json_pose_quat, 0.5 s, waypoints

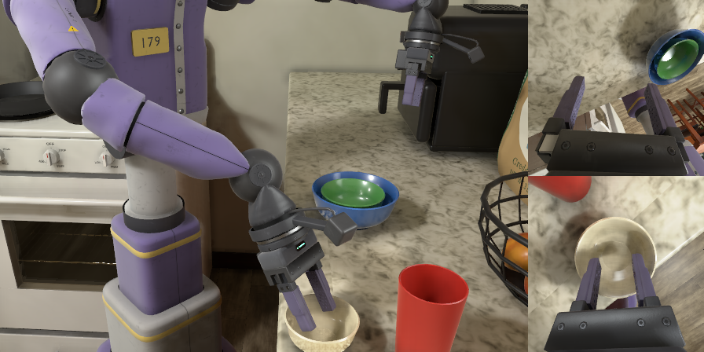R 489 -57 961, 52 9 -85, 18 -98 0, 35. L 294 413 1093, 9 -26 -96, 33 -90 28, 68. Camera 810 -431 1363, -68 61 -42, 67 75 1
{"right": {"position": [0.489, -0.057, 0.961], "rotation": [0.025, -0.958, -0.085, -0.271], "gripper": 0.035}, "left": {"position": [0.294, 0.413, 1.093], "rotation": [0.137, 0.976, 0.171, 0.024], "gripper": 0.068}}

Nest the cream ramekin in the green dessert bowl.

{"right": {"position": [0.497, -0.055, 0.948], "rotation": [0.024, -0.957, -0.086, -0.277], "gripper": 0.055}}
